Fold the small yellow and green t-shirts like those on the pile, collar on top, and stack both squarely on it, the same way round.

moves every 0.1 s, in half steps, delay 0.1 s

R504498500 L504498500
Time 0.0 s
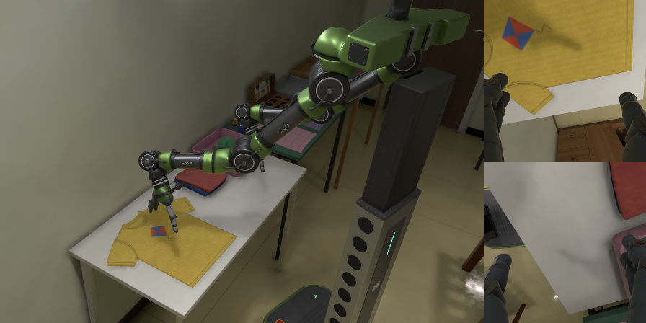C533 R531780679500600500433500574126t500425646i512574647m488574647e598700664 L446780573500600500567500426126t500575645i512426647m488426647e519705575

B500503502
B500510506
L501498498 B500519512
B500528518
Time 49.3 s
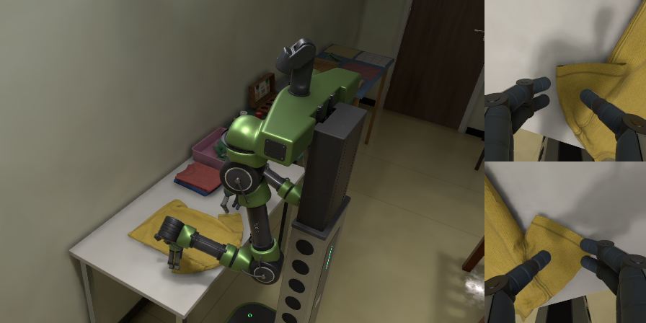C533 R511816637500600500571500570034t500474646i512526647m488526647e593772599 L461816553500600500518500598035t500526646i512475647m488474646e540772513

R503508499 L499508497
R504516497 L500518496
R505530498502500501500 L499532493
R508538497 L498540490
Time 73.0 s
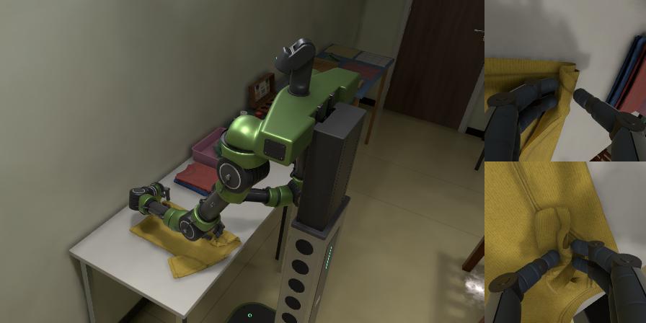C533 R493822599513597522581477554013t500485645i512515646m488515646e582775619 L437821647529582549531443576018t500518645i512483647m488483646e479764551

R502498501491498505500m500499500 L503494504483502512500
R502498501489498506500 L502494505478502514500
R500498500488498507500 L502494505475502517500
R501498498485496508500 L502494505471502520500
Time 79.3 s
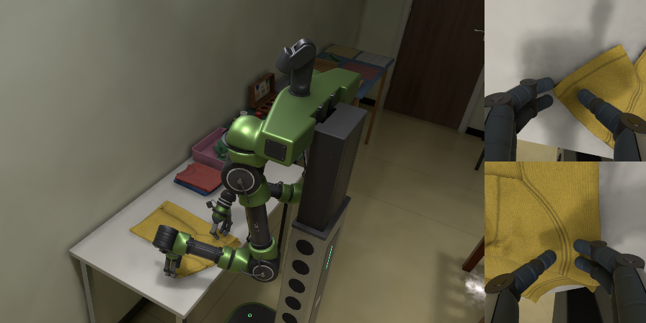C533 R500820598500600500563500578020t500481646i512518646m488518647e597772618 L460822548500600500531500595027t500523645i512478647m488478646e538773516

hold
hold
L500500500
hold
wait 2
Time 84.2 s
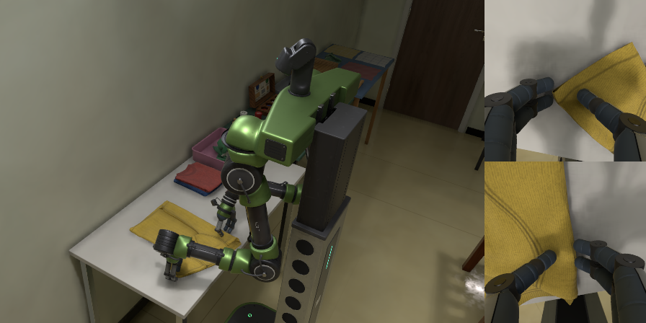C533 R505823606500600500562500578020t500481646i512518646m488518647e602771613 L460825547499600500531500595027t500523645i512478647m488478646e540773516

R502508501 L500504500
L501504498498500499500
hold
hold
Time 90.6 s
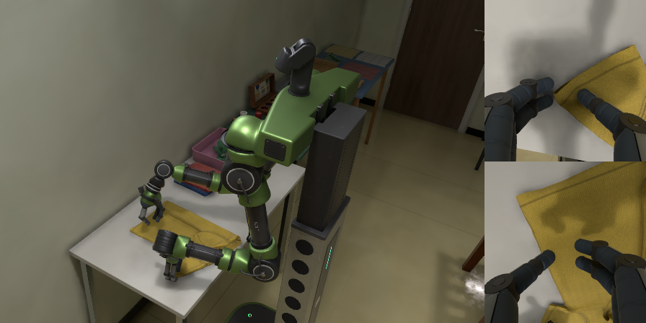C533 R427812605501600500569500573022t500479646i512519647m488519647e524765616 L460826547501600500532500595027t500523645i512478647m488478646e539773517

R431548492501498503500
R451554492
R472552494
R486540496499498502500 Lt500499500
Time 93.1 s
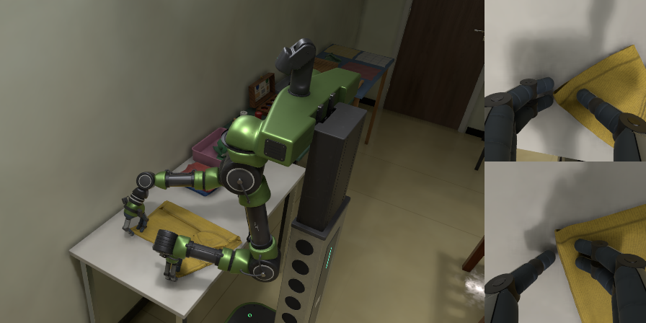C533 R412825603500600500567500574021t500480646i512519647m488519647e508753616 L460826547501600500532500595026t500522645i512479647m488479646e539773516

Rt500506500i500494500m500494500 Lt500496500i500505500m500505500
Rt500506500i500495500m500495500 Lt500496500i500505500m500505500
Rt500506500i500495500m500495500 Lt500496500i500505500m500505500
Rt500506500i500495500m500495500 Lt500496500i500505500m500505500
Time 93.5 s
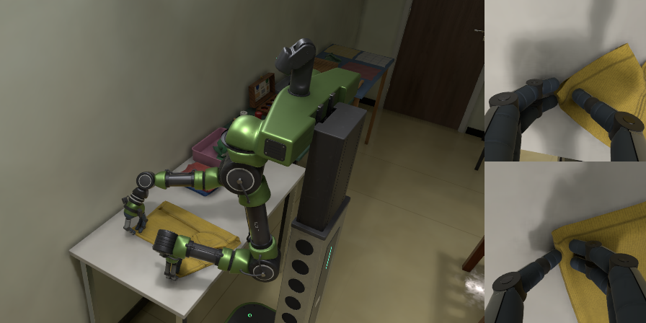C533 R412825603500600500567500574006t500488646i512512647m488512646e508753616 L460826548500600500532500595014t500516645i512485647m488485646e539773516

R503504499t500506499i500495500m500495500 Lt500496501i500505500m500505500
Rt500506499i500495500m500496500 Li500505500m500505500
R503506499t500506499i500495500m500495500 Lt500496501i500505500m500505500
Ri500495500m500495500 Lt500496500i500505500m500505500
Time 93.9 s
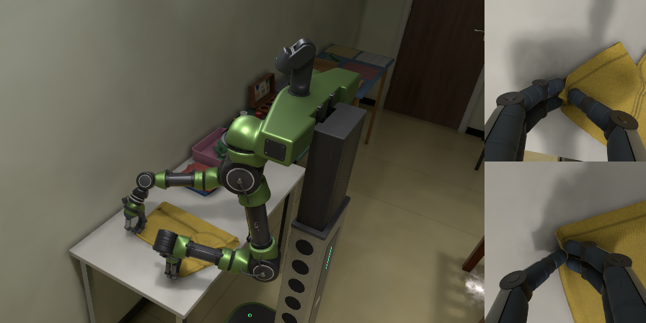C533 R411825603500600500567500574000t500494646i512508647m488507647e508753616 L460826548500600500532500595003t500511645i512491647m488491647e539773516

R503506499t500501499i500499500m500495500 Lt500495500i500506500m500505500
Rt500503498i500498499m500498499 Lt500495500i500506500m500505500
R503506499t500512494i500492496m500492496 Lt500499500i500503499
Rt500520489i500485493m500487493 Lt500490496i500509496m500509496
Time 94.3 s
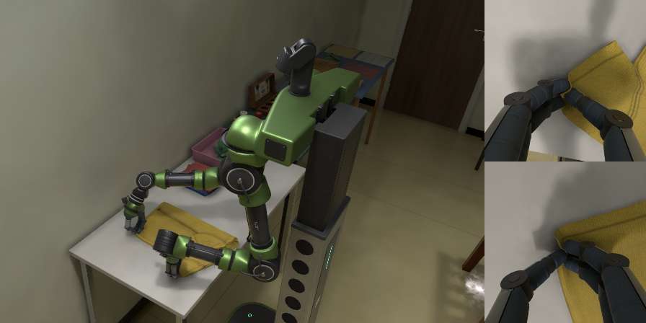C533 R411825603500600500567500574000t500493646i512507647m488505647e508753616 L460825548500600500532500595000t500508646i512495648m488494648e539773516

Rt500526485i500481490m500482490 Lt500482490i500516492m500516492
Lt500476486i500520489m500520489
Rt500523486i500481491m500483491
L503502499
hold
R504506500 L503504499
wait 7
R504504500t500519488i500484492m500486492
R504500500t500505495i500496496m500498497
R504498500t500488500i500510500m500512500
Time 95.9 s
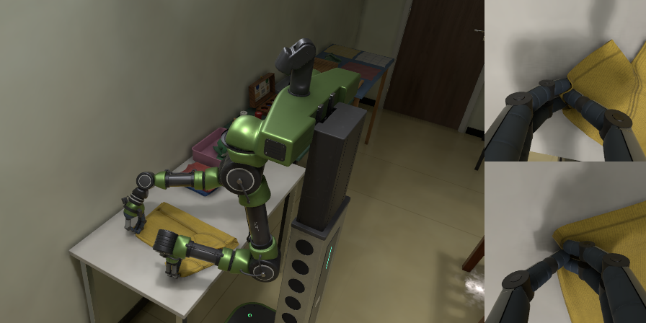C533 R411825603500600500567500574000t500497645i512506646m488504646e508753616 L460826547500600500531500595000t500506645i512497647m488496647e539773516

R504492500t500482501i500514500m500517501
R504488502t500480502i500516502m500516502
R504488506t500489501i500510501m500509501
R505492509500496500500t500497500i500503500
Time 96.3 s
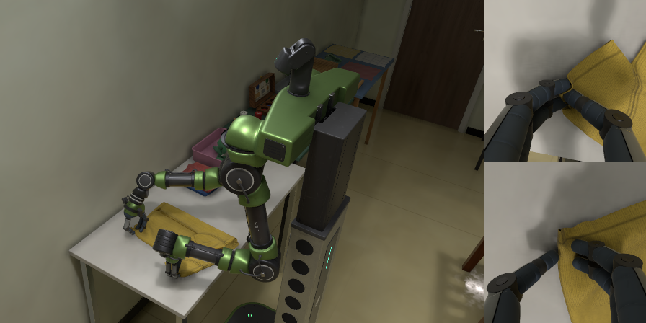C533 R412825603500600500567500574020t500481645i512518646m488518646e508754616 L460826547500600500531500595000t500506645i512497647m488496647e539773516

R507496510500494500500
R507500510
R506504507500496500500
R503508504
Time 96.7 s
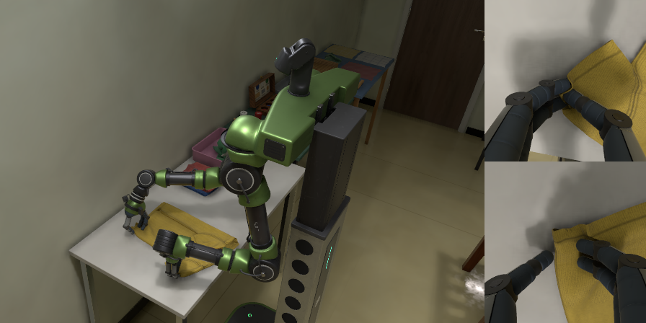C533 R412824605500600500566500576026t500477645i512521646m488521647e509754617 L460826547500600500531500595000t500506645i512497647m488496647e539773516

R502510501
R502510501
hold
Ri500500501
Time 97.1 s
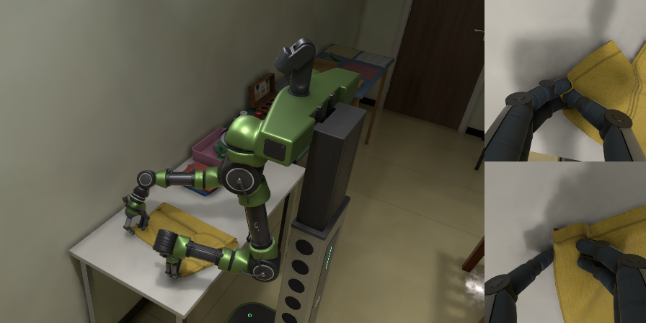C533 R412825605500600500565500576026t500477645i512521646m488521646e509754617 L460826547500600500531500595000t500506645i512497647m488496647e539773516

R502506501
hold
Ri500501501
hold
Ri500502502
hold
Rm500500501
R504504500
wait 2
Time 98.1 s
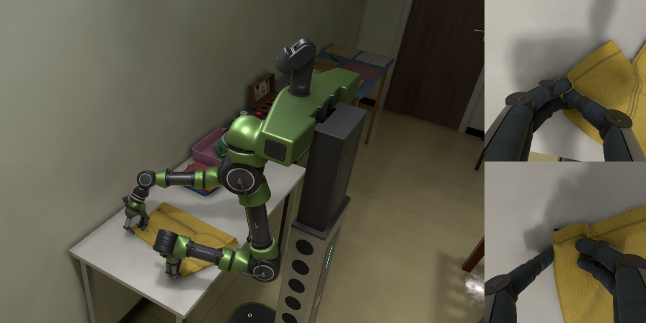C533 R412825605500600501565499576026t500477645i512520646m488521647e508753617 L460826547500600500531500595000t500506645i512497647m488496647e539773516

Ri500503501
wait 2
Rt500504500i500496501m500494500
Ri500496500
Rt500504500i500495500m500494499
Rt500504500i500495500m500494499
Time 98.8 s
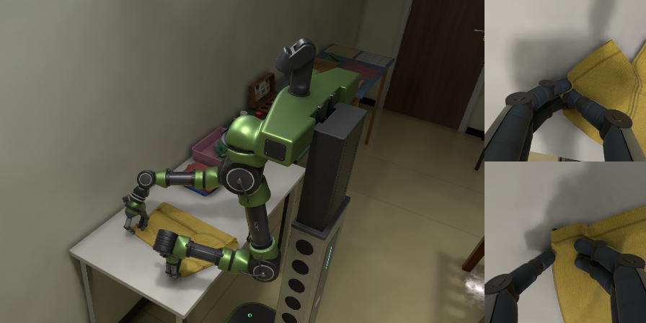C533 R412825605500600500565499576020t500480645i512518647m488517647e508754617 L460826547500600500531500595000t500506645i512497647m488496647e539773516

Rt500504500m500495500
R503504499t500504500i500496500m500495500
Rt500505500i500497501m500496500
Rt500505500i500497501m500495500
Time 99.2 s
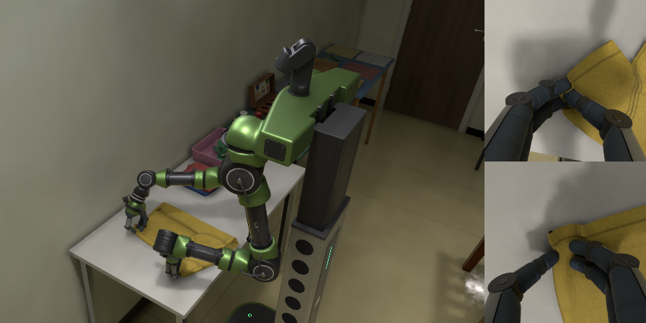C533 R412825605500600500565499576010t500485645i512512646m488511647e508754617 L460826547500600500531500595000t500506645i512497647m488496647e539773516

R503506499t500505500i500497501m500495500
R503506499t500505500i500496500m500495500
Rt500505500i500496500m500495500
R503504499t500505500i500496501m500494500
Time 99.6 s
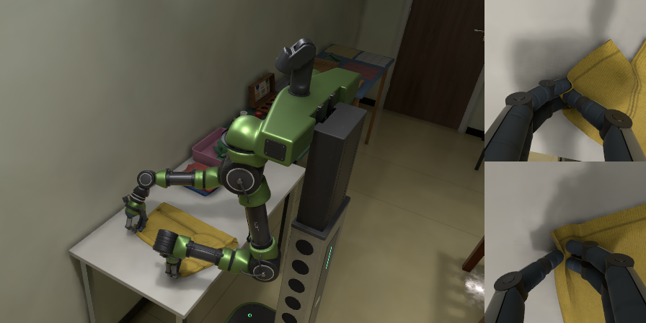C533 R412825605500600500565500576001t500490646i512509646m488507647e508754617 L460826547500600500531500595000t500506645i512497647m488496647e539773516

Rt500506500i500496501m500494500
Rt500502499i500495500m500499499
Ri500494500
Rt500511495i500494497m500491496
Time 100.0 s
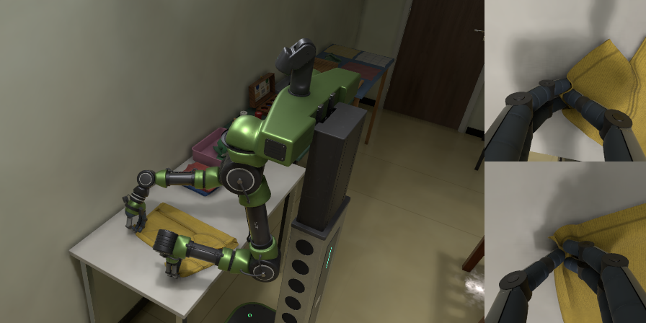C533 R412825605500600500565500576000t500491647i512506647m488505648e508753617 L460826547500600500531500595000t500506645i512497647m488496647e539773516

Rt500519491i500489494m500484494
R504504500t500526486i500483491m500479490
Rt500525486i500483491
R503504499
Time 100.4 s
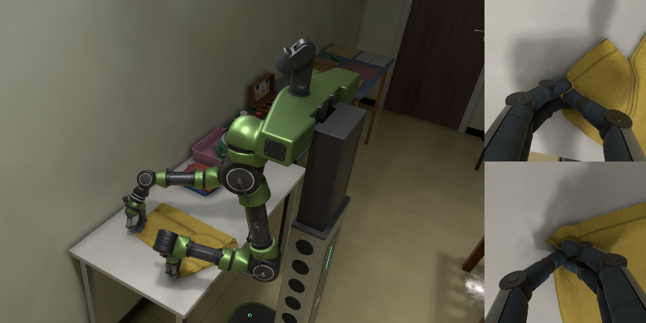C533 R412825605500600500565500576000t500494645i512504646m488503647e508754617 L460826547500600500531500595000t500506645i512497647m488496647e539773516

hold
R503506499
hold
hold
hold
R504504500
hold
hold
R503506499
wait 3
R504504500t500520488i500485492m500483491
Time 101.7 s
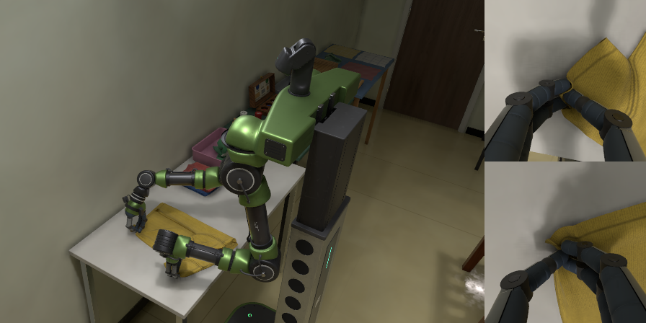C533 R412825605500600500565500576000t500495645i512504646m488503647e508753617 L460826547500600500531500595000t500506645i512497647m488496647e539773516

R504500500t500507494i500497496m500496495
R504496500t500488499i500512499m500514499
R504492500t500482501i500519501m500521501
R505488498t500477502i500522502m500523501
R507488499502500501500t500486501i500514501m500514500
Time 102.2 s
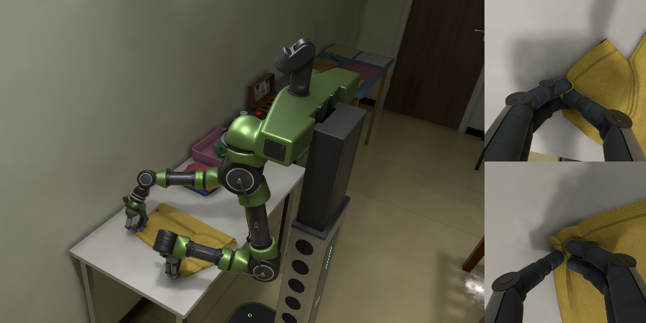C533 R413825605501600500565500576009t500486644i512513645m488513646e509754617 L460826547500600500531500595000t500506645i512497647m488496647e539773516

R508492497503498499500i500506500m500506499
R510496498505496498500t500499500m500501500
R510498498
R510498498505496498500
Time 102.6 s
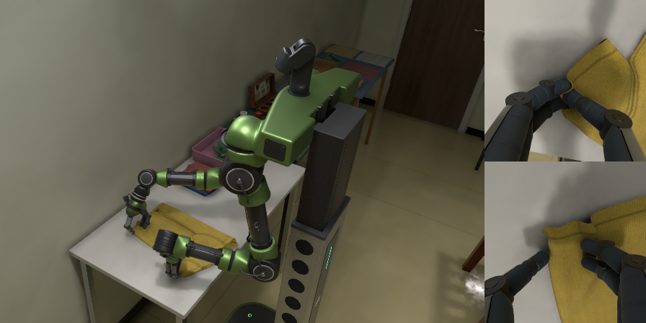C533 R414824605501600501564498577036t500472645i512526647m488526646e510755617 L460826547500600500531500595000t500506645i512497647m488496647e539773516

R509502500
R507504499504496497500
R504508500
R503510499
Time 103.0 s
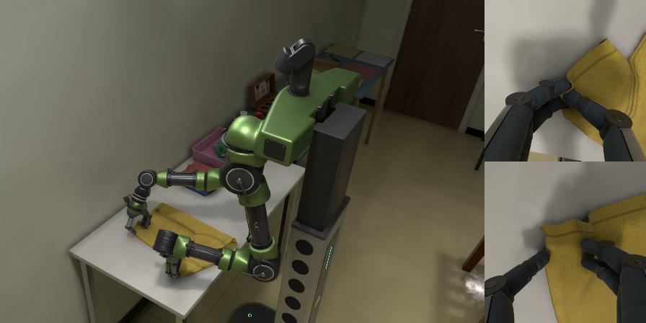C533 R415824605502600504563496578036t500473645i512526647m488526646e510755616 L460826547500600500531500595000t500506645i512497647m488496647e539773516

R502508501
R503506499
R502504501
hold
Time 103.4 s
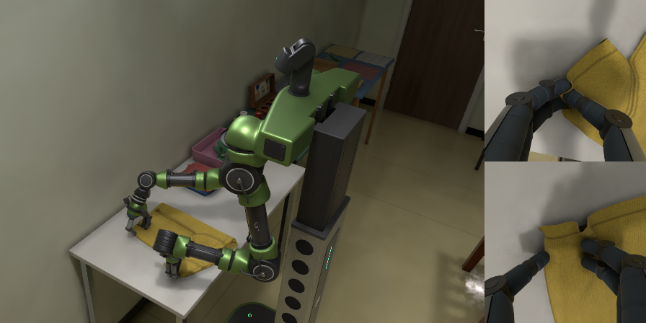C533 R415825605502600504562495578035t500473645i512526647m488526646e510755616 L460826547500600500531500595000t500506645i512497647m488496647e539773516

hold
hold
hold
R504504502
R504506502t500499501
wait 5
Rt500505500i500495500m500495500
hold
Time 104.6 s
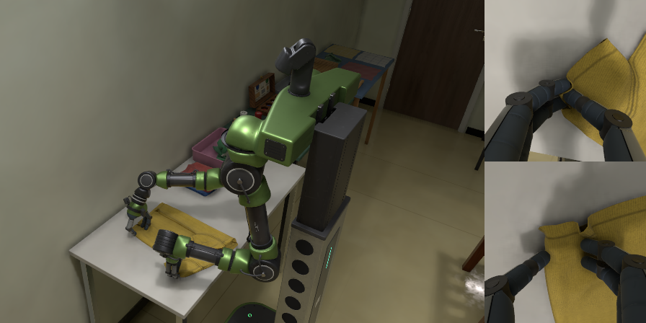C533 R415825605502600504562496579035t500473645i512526647m488526646e510755616 L460826547500600500531500595000t500506645i512497647m488496647e539773516

Rt500505500i500495500m500495500
R504508500t500505500i500495500m500495500
R504506500t500504500i500495500m500495500
Rt500504500i500495500m500495500
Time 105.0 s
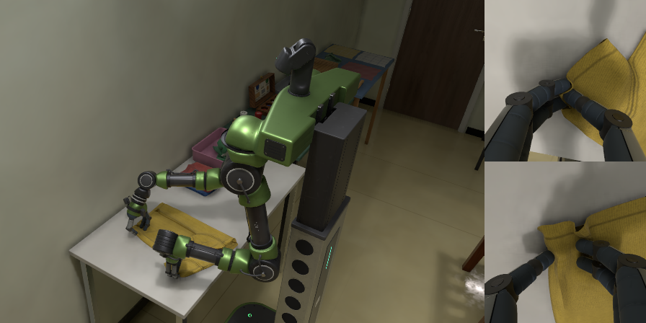C533 R415825605502600504562496578023t500480645i512520646m488520646e510755616 L460826547500600500531500595000t500506645i512497647m488496647e539773516

Rt500504500i500495500m500495500
Rt500504500i500495500m500495500
R504508500t500504500i500495500m500495500
Rt500504500i500496500m500496500
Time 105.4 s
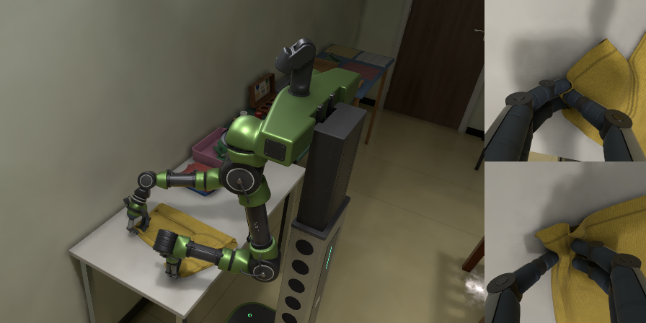C533 R415826605502600504562495578013t500484645i512514646m488514646e510755616 L460826547500600500531500595000t500506645i512497647m488496647e539773516

R504506500i500496500m500496500
Rt500504500i500496500m500496500
Ri500496500m500496500
Rt500504500i500496500m500496500
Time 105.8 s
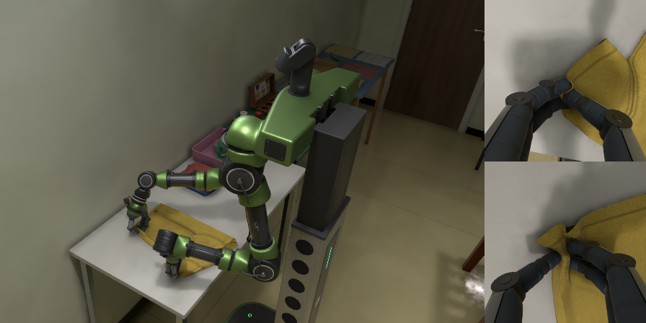C533 R415826605502600504562495578005t500488645i512510646m488511646e510754616 L460826547500600500531500595000t500506645i512497647m488496647e539773516

Rt500504500i500496500m500496500
Rt500505500i500495500m500495500
Rt500505500i500495500m500495500
Rt500501500i500495500m500499500
Ri500494499
Rt500507497i500495498m500494498
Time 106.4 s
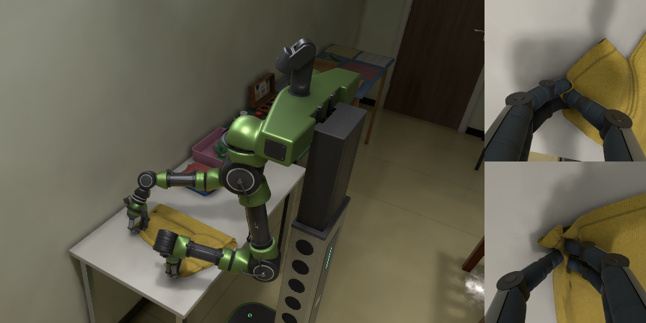C533 R415825605502600504562495578001t500490646i512506648m488509647e510754616 L460826547500600500531500595000t500506645i512497647m488496647e539773516

R503506499t500516492i500489494m500487494
Rt500524487i500483491m500481491
R503506499t500525486i500482490m500480490
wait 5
R504508500
hold
R504506500
hold
Rm500481491
hold
hold
R502504501 L503498499
R504502502497500501500 L503490499500498500500
R504498502495500502500 L504478502497494501500
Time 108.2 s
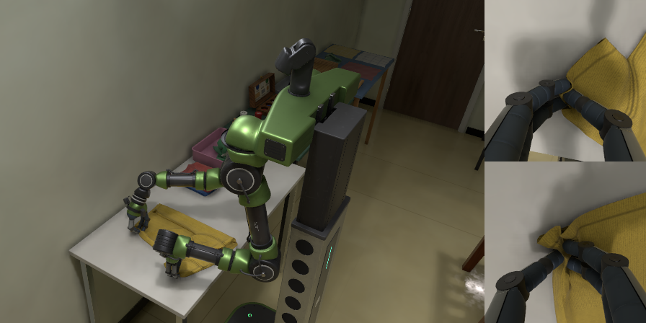C533 R415825605503600504562495578000t500491645i512505646m488508647e509754616 L460826547500600500531500595000t500506645i512497647m488496647e539773516

R504496502493500506500i500482491 L506464507496490503500
R503490504491500505500 L508454511496488503500
R505486504490500507500 L511448514496486503500
R504484506490500507500 L513446519496484505500
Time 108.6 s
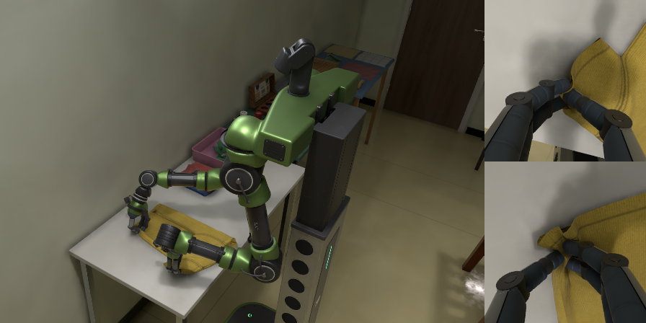C533 R415825605500600500562499579000t500491645i512505646m488507646e511756617 L460820548499600498526502597000t500506645i512497647m488496647e540772515

R505486504488500507500 L516446523496484505500
R505486504489500506500 L518448528496482505500
R504486506490500507500 L521452532496482503500
R504486506490500507500 L522456537496484503500
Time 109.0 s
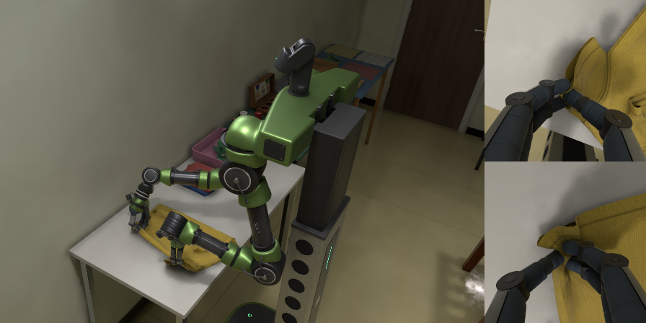C533 R415822606497600494562507578000t500491645i512505646m488507646e513758618 L463811552497600495517505598000t500506645i512497647m488496647e542772512

R506488507490500507500 L526462539496486503500
R506488507490500507500 L526466543496490503500
R505490509490500507500 L530470545496494503500
R505490509490498507500 L531474547496498503500
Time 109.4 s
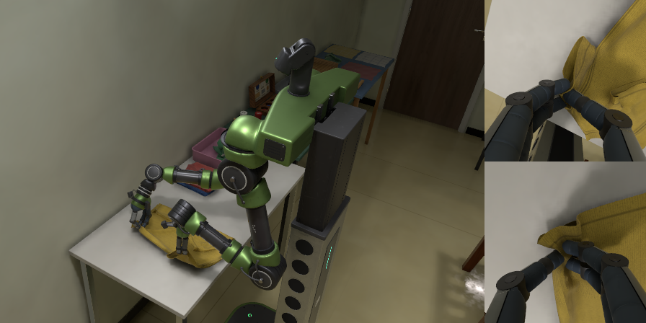C533 R416820607493599489561513578000t500491645i512505646m488506646e516759620 L466805559496600492509508599000t500506645i512497647m488496647e541771507

R507492510490498507500 L531478547496498503500
R507494508490500507500 L530482549496500503500
R506494507490500507500 L532486550496500503500
R506496507489500506500 L534490551496500503500
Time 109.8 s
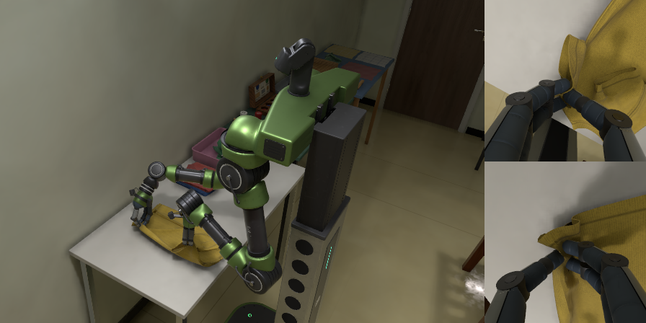C533 R416819608490598483560520577000t500491645i512505646m488506646e518761621 L471801567495599490508511599000t500506645i512497647m488496647e536772503

R505496509489500506500 L533496553496500503500
R507498508490498507500 L533502553496500503500
R507500508491498505500 L534506551496500503500
R507500510490500507500 L532510550496500503500
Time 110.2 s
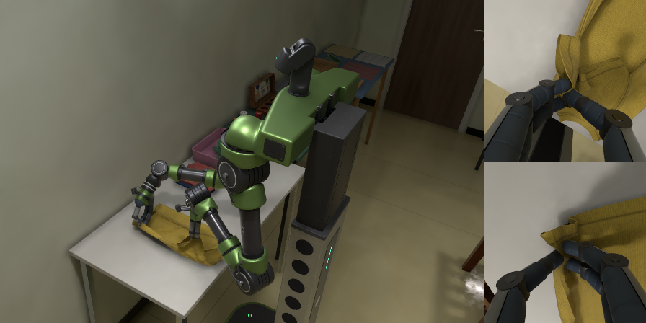C533 R417819609486596477559526576000t500491645i512505646m488506646e520762623 L476801576493599487508513599000t500506645i512497647m488496647e529773502

R505500509490500507500 L532512550496500503500
R505500509490500507500 L532516550496500503500
R506500507490500507500 L531520547496500503500
R506502507489500506500 L530526545496500503500
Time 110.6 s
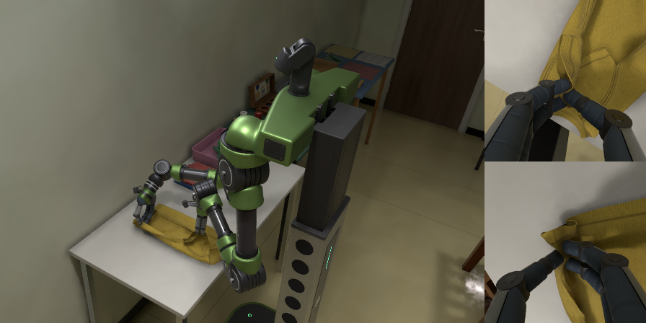C533 R417819611483594472558533575000t500491645i512505646m488506646e521762624 L481803584491598485507516598000t500506645i512497647m488496647e524774503

R506506507490498507500 L527532541495500502500
R504506506489498508500 L524538538496500503500
R504508506488500507500 L522542534495500502500
R504508506488500507500 L520548529496500503500
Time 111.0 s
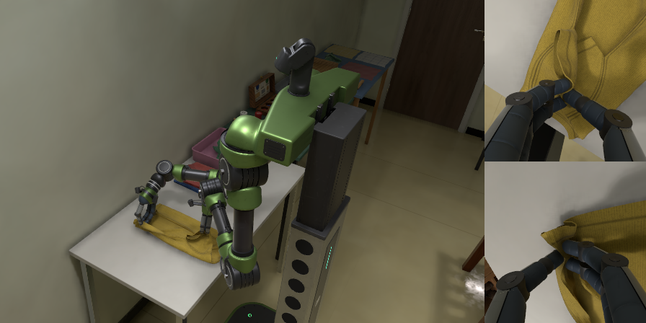C533 R418820612480592466556539573000t500491645i512505646m488506646e522763626 L485809591490598482507519598000t500506645i512497647m488496647e519775506

R505508504488500507500 L517550525496500503500
R504508502490500507500 L512550517496500505500
R504508502490500507500 L509544513
R502506501493500506500 L507536508496500503500
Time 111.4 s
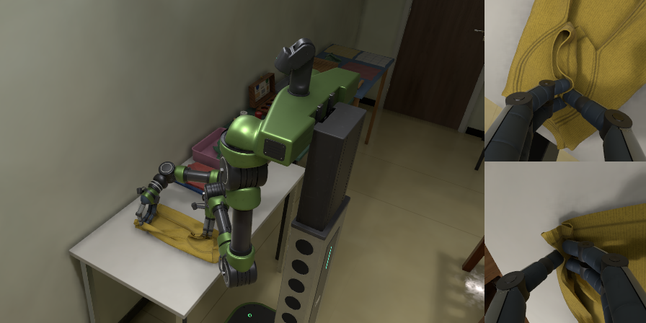C533 R418821612476588460554546570000t500491645i512505646m488506646e523763627 L487817595488597479507522597000t500506645i512497647m488496647e518775508

R502504501494498504500 L505526504
R502502501 L504516502
hold
hold
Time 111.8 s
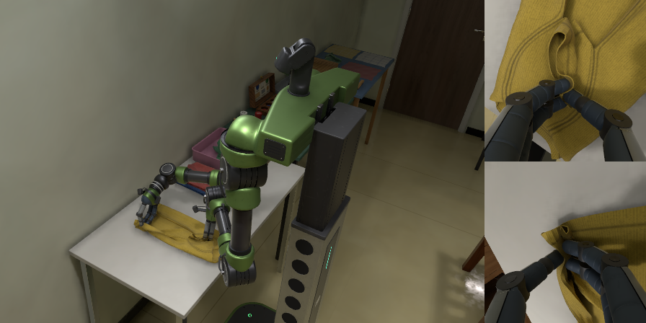C533 R418822612475587457553550569000t500491645i512505646m488506646e523763628 L488821596487597478506523597000t500506645i512497647m488496647e517776509

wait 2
R504498502503500499500 L502498501503502499500
R504498506505500498500 L502498501504502497500
R507498510508500497500 L504498502507502494500
R507498512511502496500 L503498504510504493500
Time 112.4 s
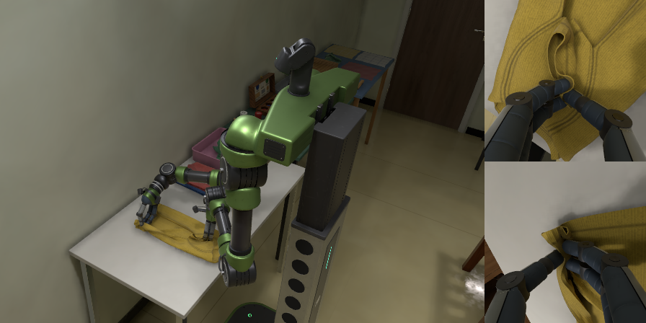C533 R418822613475587458553549569000t500491645i512505646m488506646e523763628 L488822596488597479507522597000t500506645i512497647m488496647e517775508

R507498512511502494500 L503498504510504493500
R507498510509500495500 L504498502507504494500
R504498506
hold
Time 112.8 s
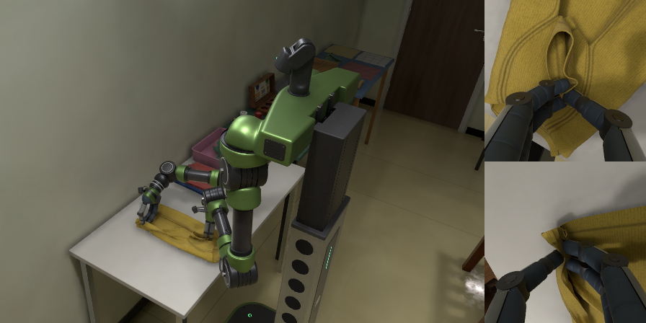C533 R419822615477590463555543572000t500491645i512505646m488506646e524763627 L488821597491598484510517598000t500506645i512497647m488496647e518775507

L502500501
hold
hold
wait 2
R501498498504500497500t500523487 L503500499503500499500
